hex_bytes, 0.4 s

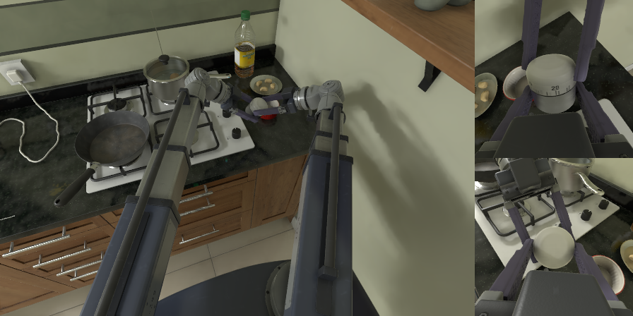R 81 574 648, -78 51 37, 41 -3 91, 61. L 60 607 658, 74 65 17, 0 24 -97, 61. Camera 707, 0 80 59, 100 0 0

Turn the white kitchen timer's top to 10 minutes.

7F87F97FF65A811AF95D38008008008008008005D0
